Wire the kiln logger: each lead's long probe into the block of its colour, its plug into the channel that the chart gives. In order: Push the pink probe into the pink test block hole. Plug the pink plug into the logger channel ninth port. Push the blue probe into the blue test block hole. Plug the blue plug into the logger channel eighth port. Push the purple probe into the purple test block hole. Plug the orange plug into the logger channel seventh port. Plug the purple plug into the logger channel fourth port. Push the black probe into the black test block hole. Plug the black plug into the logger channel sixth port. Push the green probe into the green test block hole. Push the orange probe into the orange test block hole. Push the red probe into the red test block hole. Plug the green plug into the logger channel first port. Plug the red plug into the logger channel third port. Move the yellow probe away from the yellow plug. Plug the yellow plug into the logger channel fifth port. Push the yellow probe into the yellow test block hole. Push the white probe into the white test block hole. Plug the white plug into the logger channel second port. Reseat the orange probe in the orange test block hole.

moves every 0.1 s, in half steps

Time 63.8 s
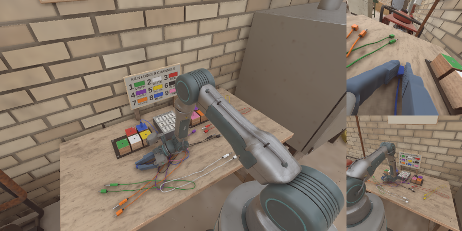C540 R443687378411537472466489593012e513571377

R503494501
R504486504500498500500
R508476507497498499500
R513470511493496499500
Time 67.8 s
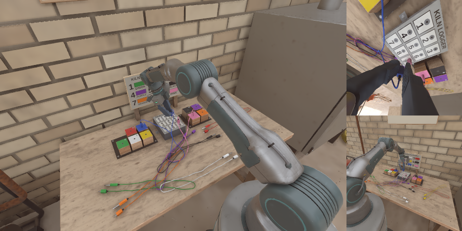C540 R489655443539592493531495595012e514562373

R499510498
R499522498
R499536498498498501500
R499538498
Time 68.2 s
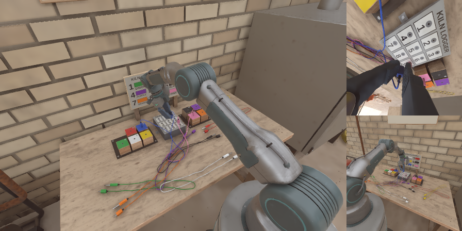C540 R488660443539592492530495595012e513565374

R501540497501500502500
R501538497
R503532497
R503526497
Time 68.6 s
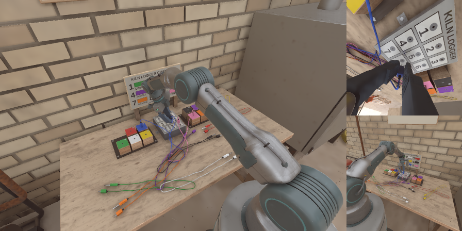C540 R488668443538592492530495595012e513569376

R502518499
R502512499500500500500
R501510497
R501512497
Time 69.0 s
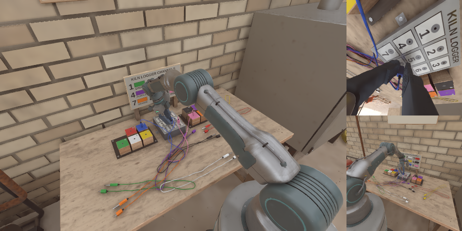C540 R488671443539592492530495595012e512572376

hold
hold
R501502497
R501496497
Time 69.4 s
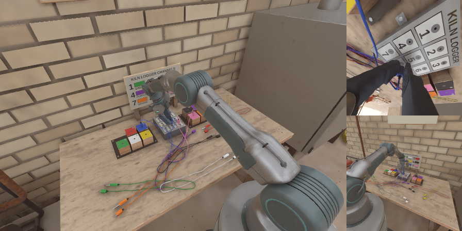C540 R488671443539592492530495595012e512573376

R503494495
R505494494
hold
R505498496
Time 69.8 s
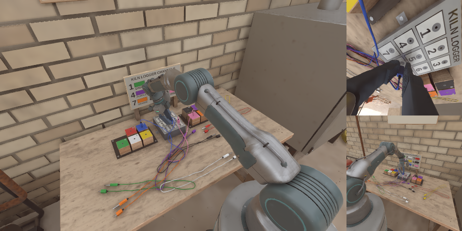C540 R489671443538592492530495595012e512571376

R504504499
R502510499
R501508497
R501504497
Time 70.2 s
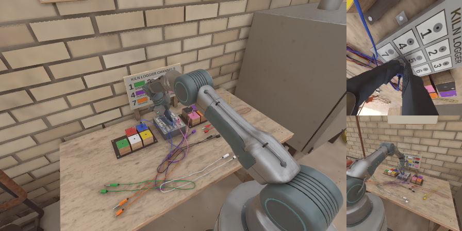C540 R489673443539592492530496595012e512572376

hold
hold
R499506498505500515500
R497512499510498526500
R499514498510498524500
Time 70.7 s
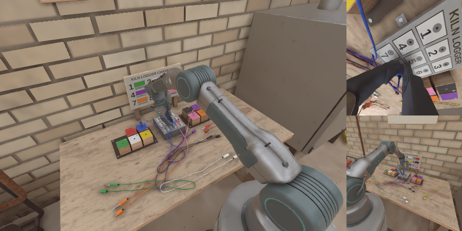C540 R489674443531595495530495595013e515566376

R501520496504500513500
R502526493
R502530493
hold
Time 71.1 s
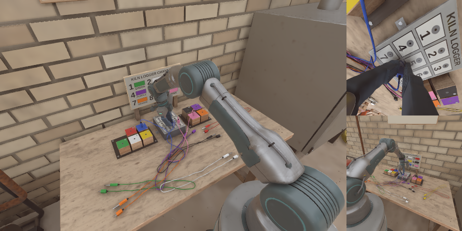C540 R488675443526597497530495595012e516564376

R504522493
hold
hold
R503512495
R501502498501500502510
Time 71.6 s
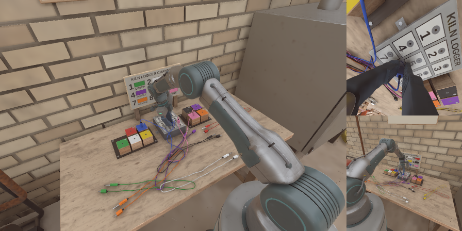C540 R488675443526597497530495595012e516564376

R501500498501500502506
hold
hold
R503498495
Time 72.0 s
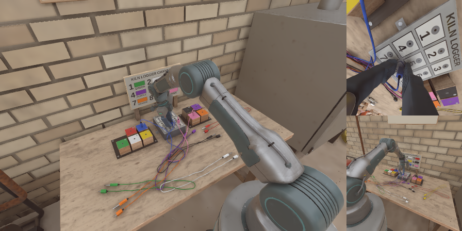C540 R488675443525597497530495595019e516564375

R501492498
R499484498
R496466501
R495448504
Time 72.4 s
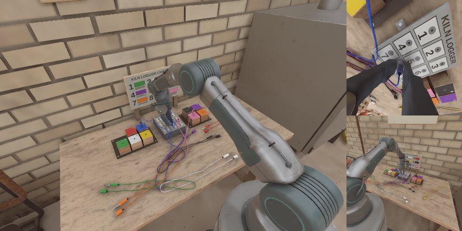C540 R488671444525597497530495595019e516562375

R501428502501494498500
R506420498501486496500
R508438493499472490500
R513466493498456484500
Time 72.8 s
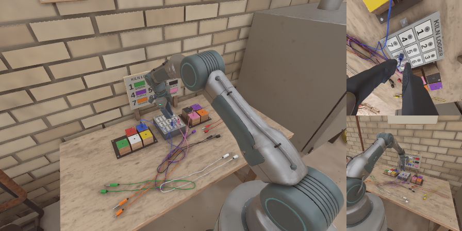C540 R489658443530596501516494599019e517555371

R513484493496448480500
R514488495494444481500
R516490494492444478500
R517490492490446475500
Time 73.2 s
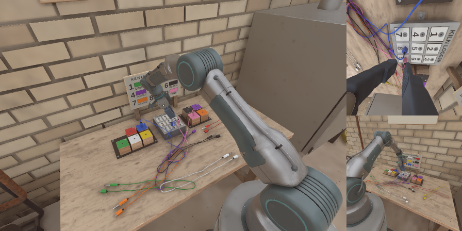C540 R491656443540591510481498598019e515552368

R514492493489448475500
R515494492489448476500
R517496492487448475500
R517496491486448472500
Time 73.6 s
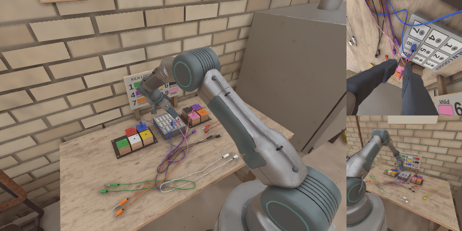C540 R494655441551583520443515581019e512550365

R515498493484450471500
R514498494483450471500
R515500492482452471500
R515498494482452468500
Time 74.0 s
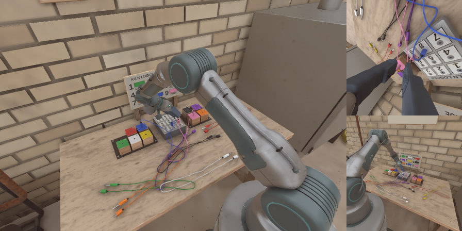C540 R497655440559575530424538553019e510550362

R515500494480454468500
R514500492480454467500
R515502493479456467500
R515500493479456467500
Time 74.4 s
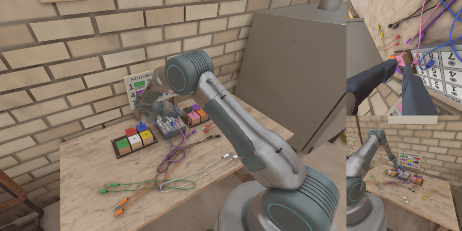C540 R499656439564567539423559524019e507550360

R513502493477456466500
R512502492476458466503
R513504493477458466500
R513504494478460463500
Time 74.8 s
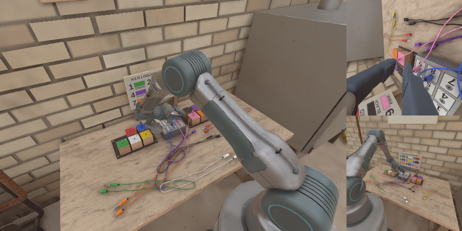C540 R501657438565558549438578490022e505550359

R514504493477460463500
R513504494475460462500
R511504494475462463500
R513506493475462462500
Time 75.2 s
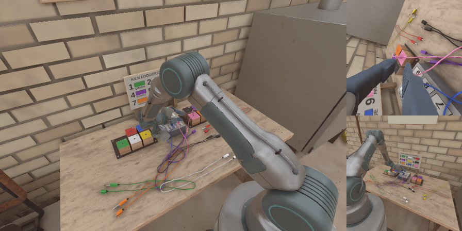C540 R504658437564549559472587459022e504551357

R513508494476462462500
R512508494476464461500
R511508493475464460500
R512508492475464459500
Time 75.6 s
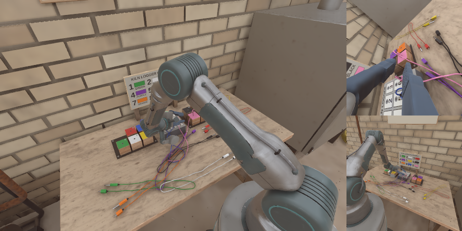C540 R505660436561543567505582442022e503552357

R513508493475464459500
R512510492476466459500
R511512494476466458500
R511512494476466458500
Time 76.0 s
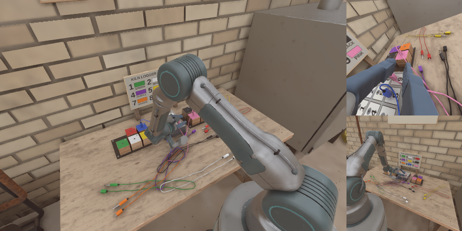C540 R508663434554538575548560435022e502552357

R512514492477466458500
R511516491475466457500
R510516493476468456500
R510516494477468458500
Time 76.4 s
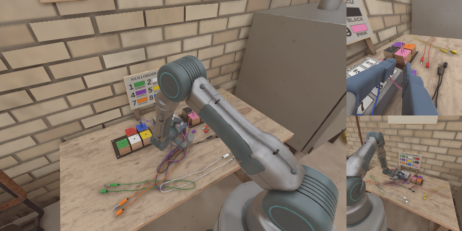C540 R509667433547536581577529443022e502554358

R510518493477468459500
R509518494477470459500
R508522495480474465500
R507524495484478471500
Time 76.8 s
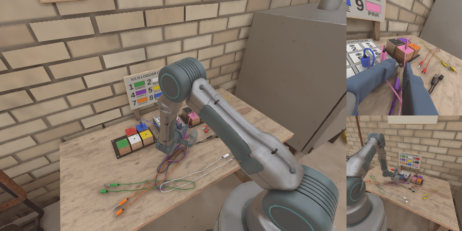C540 R511671432540536584590501456022e502555359

R508528494488484481500
R506530494494492488500
R505522497497496495500
R503512499
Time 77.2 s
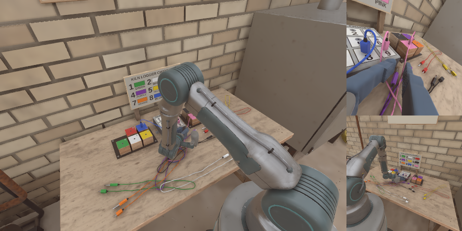C540 R511677432537537585593489464022e501560361

hold
hold
hold
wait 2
R500500500500496500503
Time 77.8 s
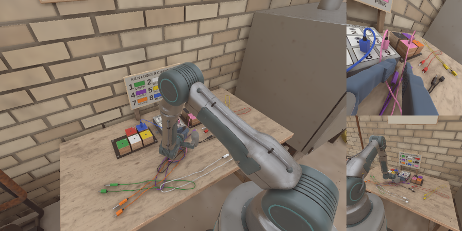C540 R512677431537537585593489464022e501560362

R502502501500492500500
R503506503500486500500
R503512508502480501500
R503520508502478501500
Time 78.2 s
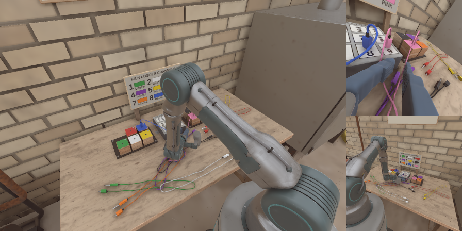C540 R512679432529537588596489473024e503561364

R502526505500480500500
R501528503500488500500
R502528501500494500500
R501522498
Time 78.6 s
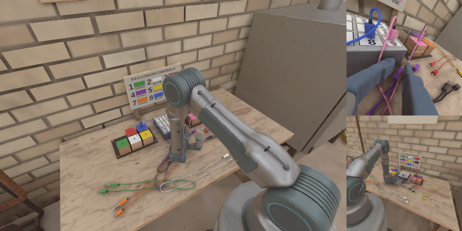C540 R512685433520537591598489482024e504566368

R501514498500500500491
R501508498
R501508498
hold
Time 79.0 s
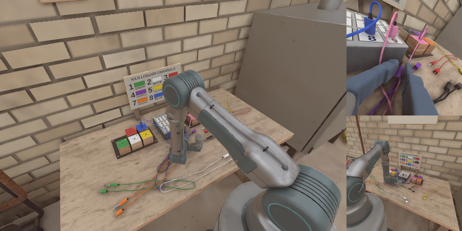C540 R512687433520536591598489482016e503569368

R501506498497500500484
hold
hold
hold
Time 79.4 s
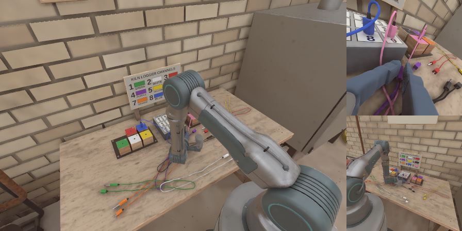C540 R512687434521536591598489481010e503569368

hold
hold
R499502497
R499496497
R504486498500498500500
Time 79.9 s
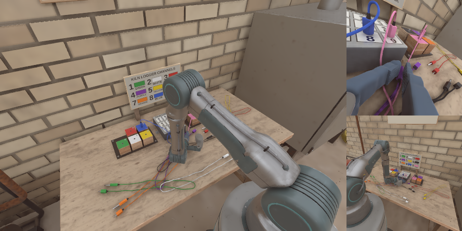C540 R512687434521537590598489482010e504568368

R509472501501502498500
R517454504503512495500
R521448505505520494500
R522454505505522494500
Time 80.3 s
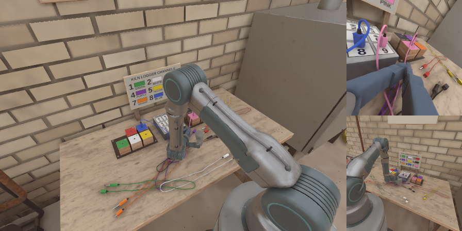C540 R515678435531534589595486472000e504563366

R514472502
hold
hold
R501498499500500500522
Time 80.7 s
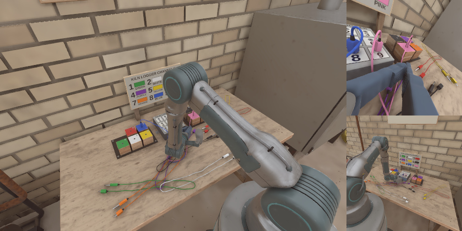C540 R516676435534533588594485469000e505561365

hold
hold
hold
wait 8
R499504496500502503500
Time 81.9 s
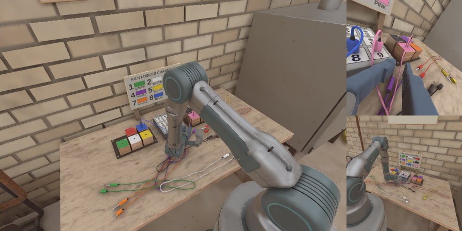C540 R516676435534533588594485469022e505561365

R494514492497502506500
R492528488496502507500
R493536489495502506500
R495538492
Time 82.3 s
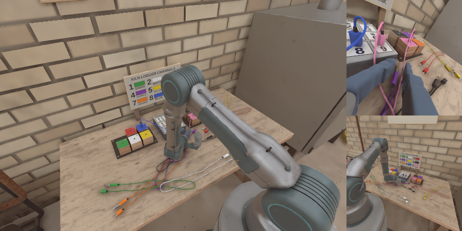C540 R515682433534536587594488467022e503564365

R499530497
R501522498
R501512498499500502494
R501508498
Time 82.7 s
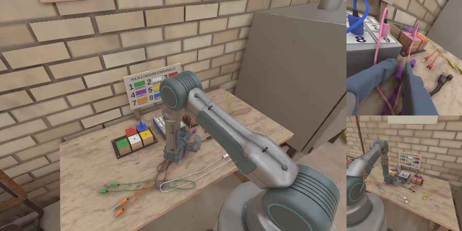C540 R514687433534537586594489467020e501569366

R503506499
hold
hold
R501504498500500500484
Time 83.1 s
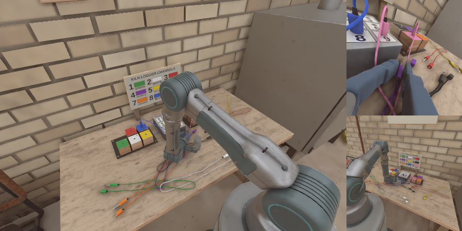C540 R514687433534537586594489467016e501569366

hold
hold
hold
hold
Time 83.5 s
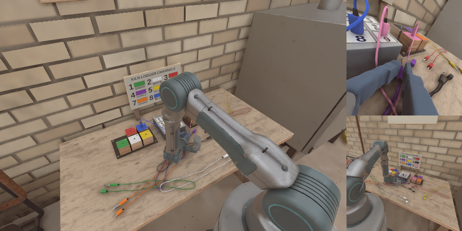C540 R514687433535536587594489467011e501570366

hold
R504502497
R504496497
R503482499
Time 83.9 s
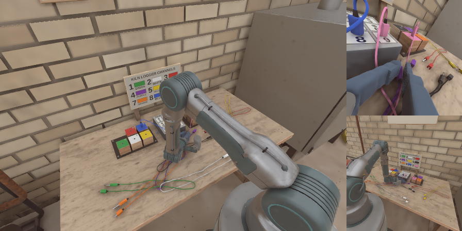C540 R514686433534536587594490467001e501569366

R506466501
R511448509502506501500
R513434515505514503500
R511454509504512502500
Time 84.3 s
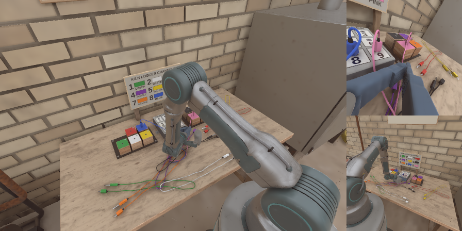C540 R516676435539536585592491462000e504561365

R506482502
hold
R501498498500500500522
hold
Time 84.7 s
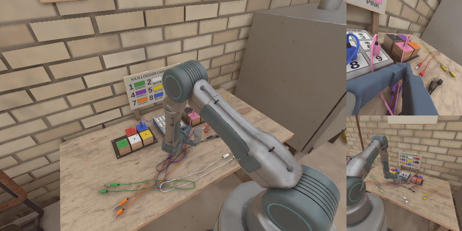C540 R516675435540536584592491461002e505559364

hold
hold
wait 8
R501504496500496500500
R499514491498490499500
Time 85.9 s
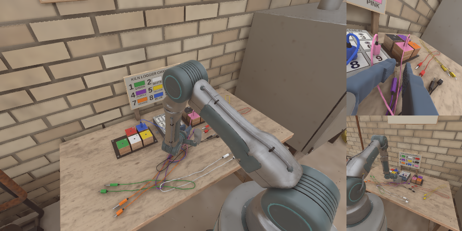C540 R516676435539536585592491462022e505560364

R498530489498488499500
R498540488498488499500
R499540493498492499500
R500534496
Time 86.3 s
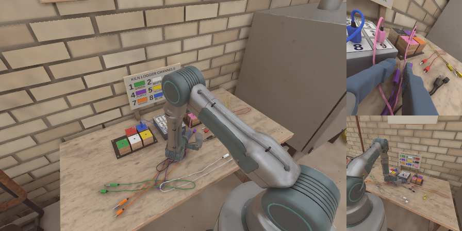C540 R516682433533537587594489469022e503565366

R501522498
R501514498500500500494
R503508499
R504506497
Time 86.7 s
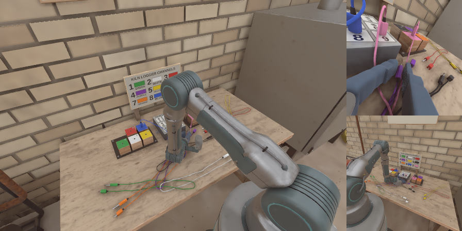C540 R515687433532537587595489469016e502569367

R502504496
hold
R502504496497500501484
hold
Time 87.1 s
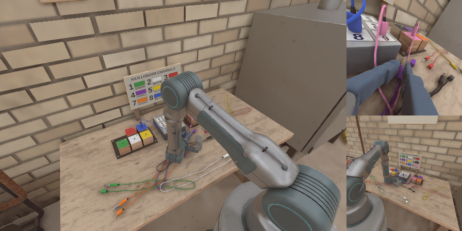C540 R515687433532536587595489469012e502569367

hold
hold
hold
hold
R504502497
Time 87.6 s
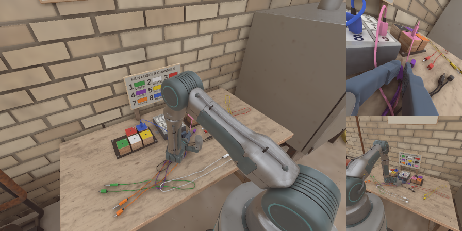C540 R515687433532537587595489469010e502569367

R504494497
R504482500500500500500
R505464503
R509444509504508502500
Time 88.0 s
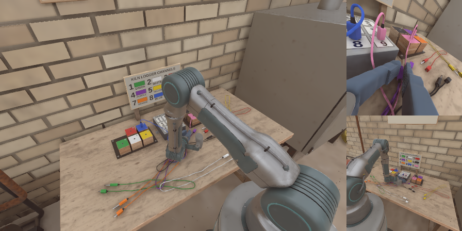C540 R516683434532537587595489469010e503566367

R513430515506518501500
R518430524508530502500
R522436529510540502500
R527446534506548507500
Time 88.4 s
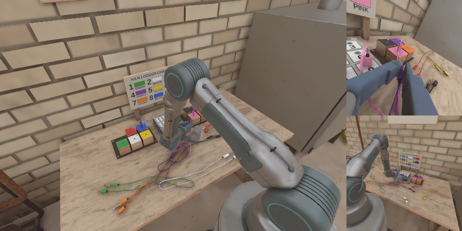C540 R519671438548533581587492452010e506558365

R527452535503552511500
R528458535498552516500
R528466532496552519500
R524474532492548526500
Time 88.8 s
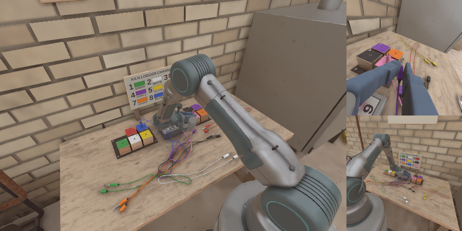C540 R525662446572542555560501420010e510556367

R522478532491546530500
R521480533490544534500
R521484535488544539500
R519486535487540542500
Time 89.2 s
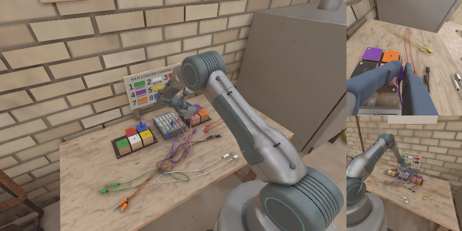C540 R529659454572564527531505405010e519555373

R517488536486536544500
R515490534488532547500
R513492535488530549500
R512492536490526551500
